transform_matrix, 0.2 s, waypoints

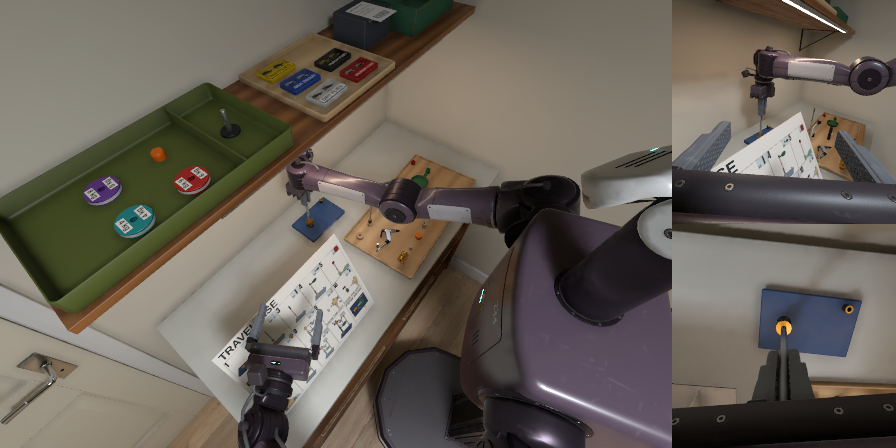R 678 -302 160, -1 0 -100, -9 -100 0, 9. L 479 112 346, 28 -96 -8, -96 -28 3, 110. Base. Camera 272 276 988, 27 -52 -81, -92 -40 -5
right matrix: 0.996 -0.093 -0.009 0.678 -0.093 -0.996 -0.001 -0.302 -0.009 0.002 -1.000 0.160; gripper: 0.009
left matrix: 0.048 -0.959 0.281 0.479 -0.066 -0.283 -0.957 0.112 0.997 0.027 -0.077 0.346; gripper: 0.110
base: 0.000 0.000 0.000

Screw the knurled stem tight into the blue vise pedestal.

right matrix: 0.996 -0.090 -0.004 0.681 -0.090 -0.996 -0.007 -0.303 -0.003 0.007 -1.000 0.160; gripper: 0.019
left matrix: 0.047 -0.959 0.280 0.480 -0.067 -0.283 -0.957 0.112 0.997 0.027 -0.078 0.346
